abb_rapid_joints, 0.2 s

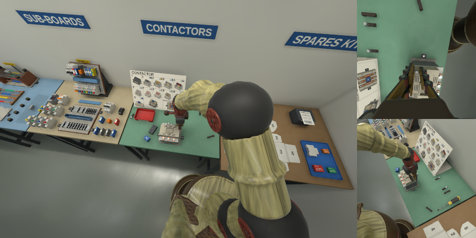R joints -47 11 37 97 0 35 113, 377 375 133, -1 0 -100, -91 -41 1, 15. Torso joints 261. Camera 34 224 933, 43 20 -88, 43 -90 0
MoveAbsJ [-47.2,10.9,37.4,96.9,0.3,34.8,113.0], vmax, fine, tool0;
g_MoveTo 14.7;
Set_torso [260.8];

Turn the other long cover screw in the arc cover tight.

MoveAbsJ [-47.3,11.1,37.4,96.5,-0.1,34.6,81.4], vmax, fine, tool0;
